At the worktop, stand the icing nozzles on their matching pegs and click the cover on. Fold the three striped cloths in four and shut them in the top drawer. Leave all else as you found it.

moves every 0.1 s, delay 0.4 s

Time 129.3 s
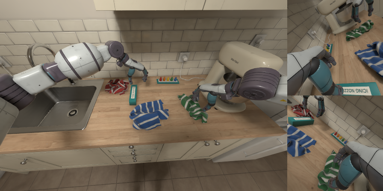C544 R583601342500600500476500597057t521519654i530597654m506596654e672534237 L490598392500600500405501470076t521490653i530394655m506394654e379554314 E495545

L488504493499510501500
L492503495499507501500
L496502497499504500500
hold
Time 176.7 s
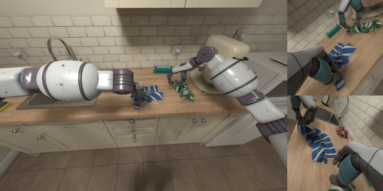C544 R559603392500600500414500551035t521530653i530586654m506586655e637588292 L492608353499600501468500405000t520451654i530441654m505437654e368539307 E495545

L482504484499510500500
L484504487500509500500
L488504490500507500500
L491503492499505500500
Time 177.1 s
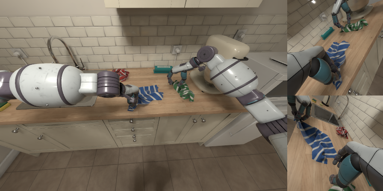C544 R559602392500600500414500551035t521530653i530586654m506586655e637588292 L484608347500600500454500411000t520451654i530441654m505437654e360538299 E495545

L496501496499503500500
hold
hold
hold
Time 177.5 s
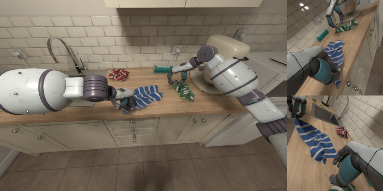C544 R559602392500600500414500551035t521530653i530586654m506586655e637588292 L477609341500600500442500418000t520451654i530440654m505437654e351538288 E495545

hold
hold
hold
hold
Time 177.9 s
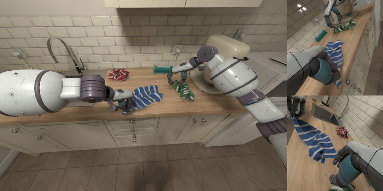C544 R559602392500600500414500551035t521530653i530586654m506586655e637588292 L477609340500600500441500419000t520451654i530440654m505437654e350538288 E495545

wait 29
L495500500
L489501499500501500500
L484501499
L480501499500501500500e488496481
L479501499500502500500e487495479
L478501499500502500500
L479501499
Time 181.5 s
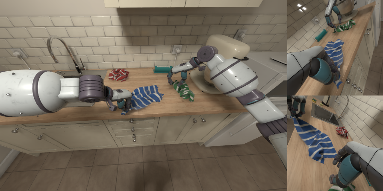C544 R559602392500600500414500551035t521530653i530586654m506586655e637587292 L474609340500600500440499420000t520451654i530440654m505437654e349538286 E495545

L479501500500502500500
L479501499
L479501499500502500500
L479501499
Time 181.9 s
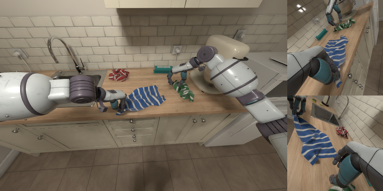C544 R559603392500600500414500551035t521530653i530586654m506586655e637588292 L465610340500600500438500421000t520451654i530440654m505437654e342538275 E495545

L479501499500501500500
L481501499499501500500
L483501499499502500500e494496485
L486501500
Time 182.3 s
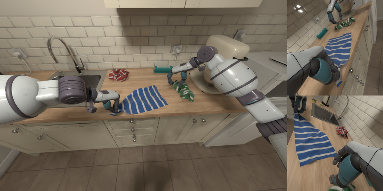C544 R559602392500600500414500551035t521530653i530586654m506586655e637588292 L456611340500600500436500423000t520451654i530440654m505437654e338538266 E495545

L490500500
hold
L499500500
hold
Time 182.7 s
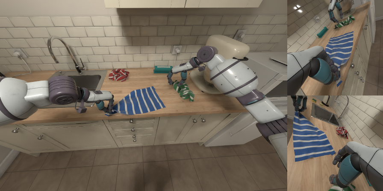C544 R559602392500600500414500551035t521530653i530586654m506586655e637588292 L449611340500600500435500424000t520451654i530440654m505437654e335537261 E495545

hold
hold
hold
R491500489500501500500
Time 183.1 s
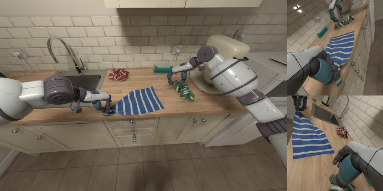C544 R559602392500600500414500551035t521530653i530586654m506586655e637588292 L446611340500600499435500424000t520451654i530440654m505437654e334537258 E495545

R482501478 L500500500501500500500
R474503467500502499500
R470504461500503500500
R470507461500503500500
R472509465
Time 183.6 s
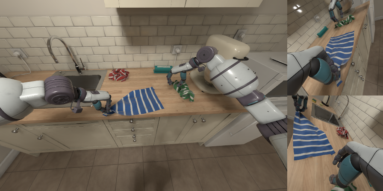C544 R556602388500600500415500552035t521530653i530586654m506586655e638588290 L446611340500600500435500424000t520451654i530440654m505437654e334537258 E495545

R475510470499502500500
R478512474499503501500
R482513478500503501500
R486514482500502500500
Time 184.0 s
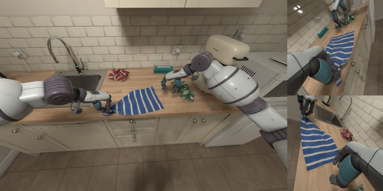C544 R543605373501600500417500555035t521530653i530586654m506586655e639591286 L446611340500600500435500424000t520451654i530440654m505437654e334537258 E495545

R489517487
R491522491
R494523495
R496522496
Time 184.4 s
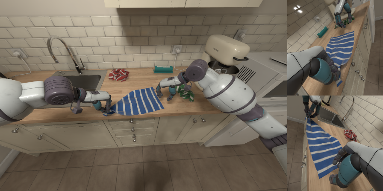C544 R535610364500600500419500558035t521530653i530586654m506586655e639594283 L446611340500600500435500424000t520451654i530440654m505437654e334537258 E495545

R498519498
R499516499
R500512500
R500510500
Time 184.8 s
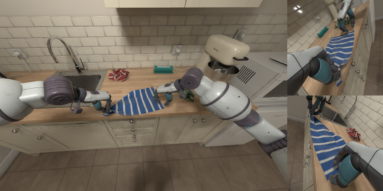C544 R532619360501600500419501559035t521530653i530586654m506586655e638599280 L446611340500600500435500424000t520451654i530440654m505437654e334537258 E495545

R500507500
R500504500
hold
Ri500501501
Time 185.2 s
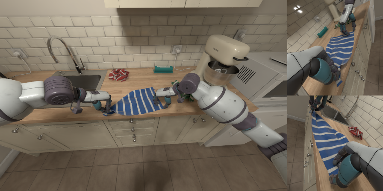C544 R532625360501600500419500559035t521530653i530586654m506586655e638601278 L446611340500600500435500424000t520451654i530440654m505437654e334537258 E495545

hold
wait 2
Ri500500501
Rt500504500i500496500m500496500
Ri500495500m500495500
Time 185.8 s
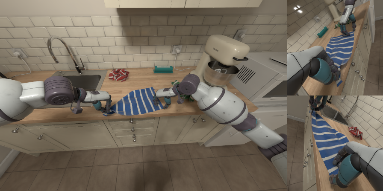C544 R532625360500600501419499559035t521530653i530585654m506586654e638601277 L446611340500600500435500424000t520451654i530440654m505437654e334537258 E495545

Ri500494500m500495500
Rt500503500i500495500m500495500
Rt500503500i500495500m500495500
Ri500494500m500495500
Rt500503500i500495500m500495500
Rt500503500i500495500m500495500
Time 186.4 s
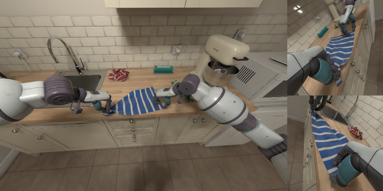C544 R531625360500600501419499559026t521534653i530580655m506581654e638601277 L447611340500600500435500424000t520451654i530440654m505437654e334537258 E495545

Rt500504500i500495500m500495500
Rt500504500i500495500m500495500
Rt500504500i500495500m500495500
Rt500504500i500495500m500495500
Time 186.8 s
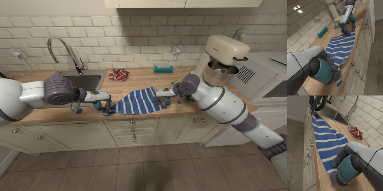C544 R531625360500600501419499559018t522537653i530574655m506575655e638601278 L447611340500600500435500424000t520451654i530440654m505437654e334537258 E495545

Rt500504500i500495500m500495500
Rt500504500i500495500m500495500
Rt500504500i500494499m500495500
Rt499505500m500495500
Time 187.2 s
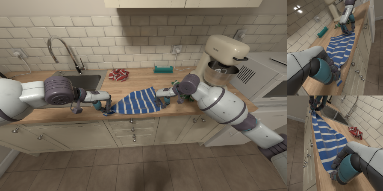C544 R531625360500600500419500559007t522541653i530569655m506569655e638601278 L447611340500600500435500424000t520451654i530440654m505437654e334537258 E495545

Rt499505500
Rt499505500
Rt500506500
Rt500507500
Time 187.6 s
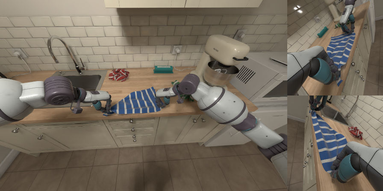C544 R532625360500600500419500559000t522545653i530562655m506563654e638601278 L447611340500600500435500424000t520450654i530440654m505437654e334537258 E495545

Rt500508499
Rt500513496i500494498m500497498
R500505501t502526490i499484494m501492496
Rt504537482i498476488m501489493
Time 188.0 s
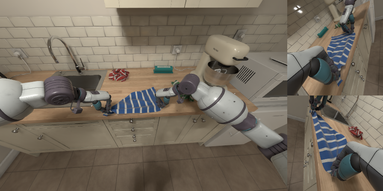C544 R532625360501600500419500559000t522548654i530562655m506561655e638601278 L447611340500600500435500424000t520450654i530440654m505437654e334537258 E495545

Ri498475488m501490494
Rt505535483
Rm501495497
hold
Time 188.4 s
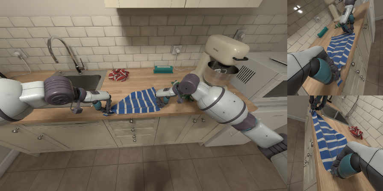C544 R532625360501600500419501559000t521552654i531563655m506557653e638601278 L446611340500600500435500424000t520451654i530440654m505437654e334537258 E495545

R500504501500501500500i498475488
R500503501
R500500500
R500495500t505533484
R500489501
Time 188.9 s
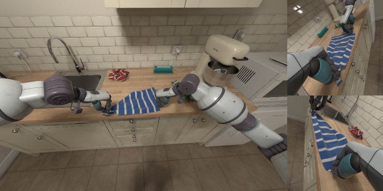C544 R532625360500600500419500559000t521554653i530563655m505555651e638601278 L446611340500600500435500424000t520451654i530440654m505437654e334537258 E495545

R500485501
R500484500
R500484500
R500484500
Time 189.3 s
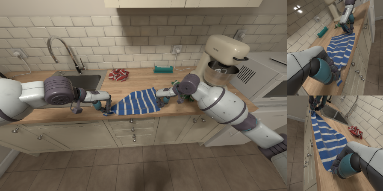C544 R532624360500600500419500559000t521554653i530564655m505555651e638600278 L446611340500600500435500424000t520451654i530440654m505437654e334537258 E495545

R500484500
R500485500t501498500i500500499m500510503
R500487500
R500491500
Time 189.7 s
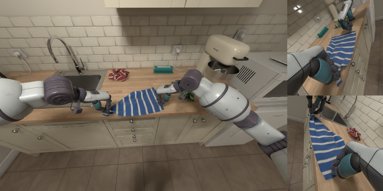C544 R532617360500600500420500559000t521554653i530564655m505555651e638598281 L446611340500600500435500424000t520451654i530440654m505437654e334537258 E495545

R500493500t501512496i499490496m501501500
Rt503520493i499486495m501495498
Rt502514496i499490497m501496499
Rt501503499i499497499m500499500
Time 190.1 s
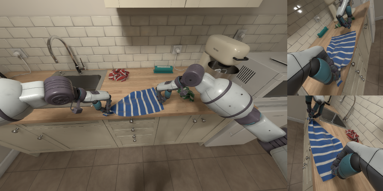C544 R532611360500600500420500559000t521552653i531566655m505562653e638597283 L446611340500600500435500424000t520451654i530440654m505437654e334537258 E495545

Rt501499500i499500500m500501501
Rt501498500
Rt501500499m500501500
Ri500499499
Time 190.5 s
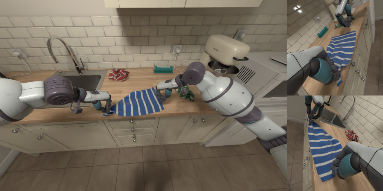C544 R532610360500600500420500559000t520553653i530565655m506563654e638596283 L446611340500600500435500424000t520451654i530440654m505437654e334537258 E495545

Rt501502499i500498499m500500499
Rt501503499m500499500
hold
Ri500498499
R499501500500499500500t501500500i500501500m500503500
R497503500t501488501i500512501m500511500
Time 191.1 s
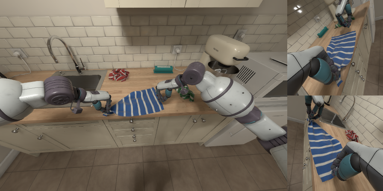C544 R532610360500600500420500559000t520551652i530565655m506563654e638596283 L446611340500600500435500424000t520451654i530440654m505437654e334537258 E495545

R495506500499498500500t500477501i501520502m500527503
R493508499499498499500t500475500i500524500m500519500
R493509499500497499500t500483500i500516499m500516500
R494509499500497499500
R495510500500497500500t501499500i499502499
R495510500499497500500
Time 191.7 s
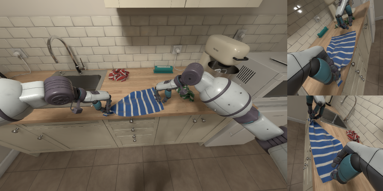C544 R530612360501600499418501557031t521532653i531583656m506584656e636597284 L446611340500600500435500424000t520451654i530440654m505437654e334537258 E495545

R496510500499497500500
R498509500500498499500
R499510500500498499500
R500510499500499500500
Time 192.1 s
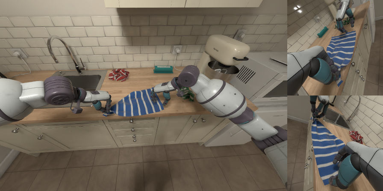C544 R528616360501600499416502554044t521525653i530590654m506590655e635599285 L446611340500600500435500424000t520451654i530440654m505437654e334537258 E495545

R500510500
R500511500
R500511500
R500510500
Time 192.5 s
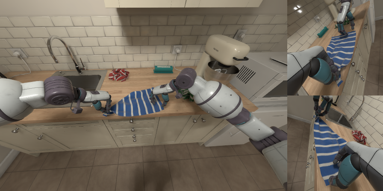C544 R527620360502600498414503551044t521526653i530590654m506590655e634601284 L446611340500600500435500424000t520451654i530440654m505437654e334537258 E495545

R500507500
R500506500
hold
R501505500
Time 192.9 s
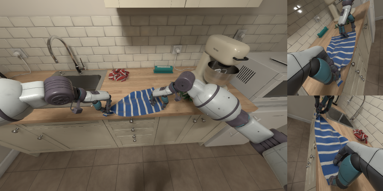C544 R527625360502600498414503551044t521526653i530590654m506590655e634602282 L446611340500600500435500424000t520451654i530440654m505437654e334537258 E495545

hold
Ri500501501
Rm500502500
Rm500502501
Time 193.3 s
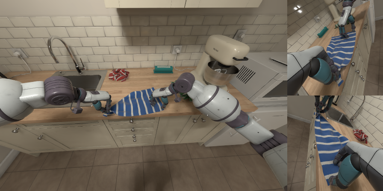C544 R527625360501600499414501551043t521526653i530590654m506589654e634602282 L446611340500600500435500424000t520451654i530440654m505437654e334537258 E495545

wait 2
Ri501501500
Ri501500500
Rt500504500i500496500m500496500
Rt500505500m500495500
Ri500495500
Rt500504500i500495500m500495500
Rt500503500i500495500m500495500
Rt500503500i500495500
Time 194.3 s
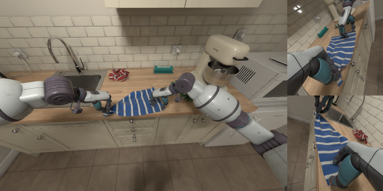C544 R527625360501600500414501551040t521528653i530589655m506589654e634602282 L447611340500600500435500424000t520450654i530440654m505437654e334537258 E495545

Rt500503500i500495500m500495500
Rt500504500i500495500m500495500
Ri500495500
Rt500504500i500496500m500495500
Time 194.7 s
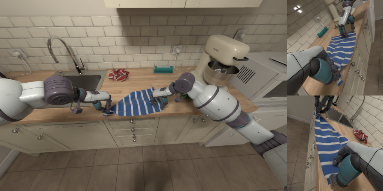C544 R527625360501600499414501551030t522532653i530584655m506582654e634602282 L447611340500600500435500424000t520450654i530440654m505437654e334537258 E495545

Rt500504500i500496500m500495500
Rt500504500i500496500
Rt500504500i500496500m500495500
Rt500504500i500496500m500495500
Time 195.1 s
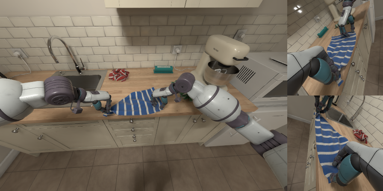C544 R527625360501600499414501551021t522536653i530578654m506577654e634602282 L447611340500600500435500424000t520450654i530440654m505437654e334537258 E495545

Rt499505500i500496500
Rt499505500i500496500m500495500
Rt500505500i500496500m500495500
Rt500505500i500496500m500495500
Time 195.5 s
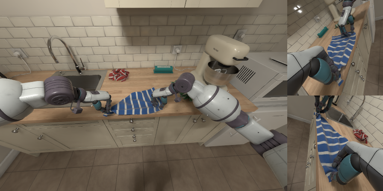C544 R527625360501600499414502551012t522540653i530573654m506572654e634602282 L447611340500600500435500424000t520450654i530440654m505437654e334537258 E495545

Rt500505500i500496500m500495500
Rt500506500i500496500m500495500
Rt500506500i500496500
Rt500506500i500495500
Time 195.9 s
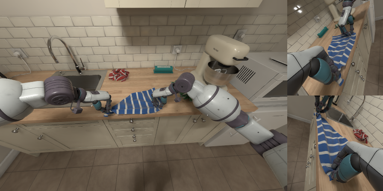C544 R527625360502600499414502551003t521544653i530569654m506567654e634602282 L447611340500600500435500424000t520450654i530440654m505437654e334537258 E495545

Rt500503499i500494499
Rt501513496i500493497m500496498
Rt503526490i499485493m500492496
Rt505537483i499479489m501489493
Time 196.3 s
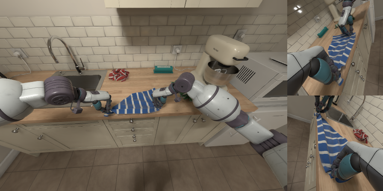C544 R527625360502600499414502551000t521549654i530566655m506561655e634602283 L447611340500600500435500424000t520450653i530440654m505437654e334537258 E495545

Rt505535483i499478489
hold
hold
hold
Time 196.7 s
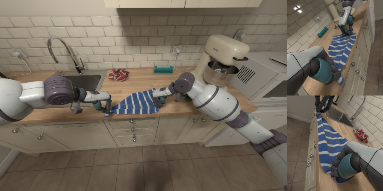C544 R527625360502600499414502551000t520553653i530563654m505559654e634602283 L447611340500600500435500424000t520450653i530440654m505437654e334537258 E495545

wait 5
R500500500 L500498501
R500496500 L501496502
R500489501 L502493503500501500500
R501483501 L503491504
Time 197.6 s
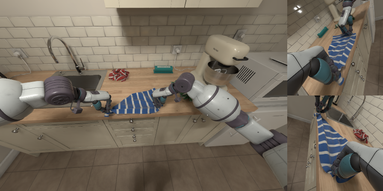C544 R527625360502600499414502551000t520554653i529563654m506559653e634602282 L447611340500600500435500424000t520450653i530440654m505437654e334537258 E495545

R501481500500501500500 L502491504
R500482499500503500500 L502492503
R500482498500504500500t502498500i501500500m499504501 L502493504
R500482498500505500500m499505501 L501492504
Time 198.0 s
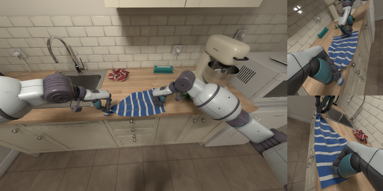C544 R527621360502600499414502551000t520554653i529564655m506559653e634601284 L447608341500600500434500425000t520450653i530440654m505437654e335536259 E495545

R500483497500505501500 L501492505
R500483496501505501500t502510497i500492497m500500499 L501492505
R501483495501505500500t503516495i499489496m501496498 L501493505
R501483494500505500500t503513496i499491497m501497498 L501494505
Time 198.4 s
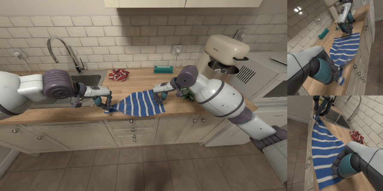C544 R527613359502600499417502556000t520552653i530565655m506561654e634599286 L448605342500600500434500425000t520450653i530440654m505437654e335535260 E495545

R500484494500504500500t502503499i500497499m500499500 L501494505
R500486495500504500500t501499500i500500499m500501501 L500495505
R500489496500503501500t501499500 L500496504
R500493497500502501500t501500499m500501500 L500498502
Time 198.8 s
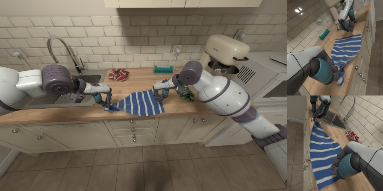C544 R527606357501600500422501562000t520553653i530564655m506563654e635597286 L448602345500600500434500425000t520450653i530440654m505437654e336534262 E495545

R500496498500501500500t501501499m500500499 L500499501
Rt501502499i500498500m500499499
hold
hold
